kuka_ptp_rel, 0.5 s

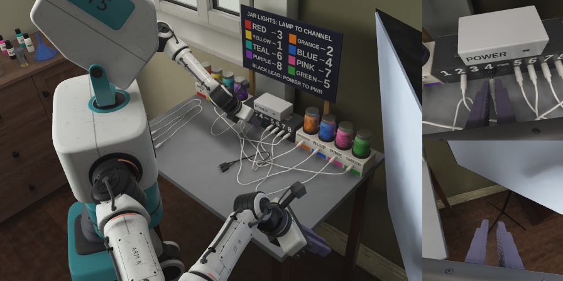R joints 106 88 -111 134 55 -60 -124, 471 -350 952, 65 0 -76, 0 -100 0, 17. L joints 96 50 -126 109 40 -66 -71, 550 329 824, 55 30 -78, 47 -88 0, 10. Torso joints 343. Base. Camera 120 -908 1801, 16 77 -62, 96 -27 -9

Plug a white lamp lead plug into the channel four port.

L: PTP_REL {A1 0.02, A2 0.26, A3 -0.01, A4 -0.99, A5 0.24, A6 0.90, A7 -0.90}
L: GRIP(0.0)
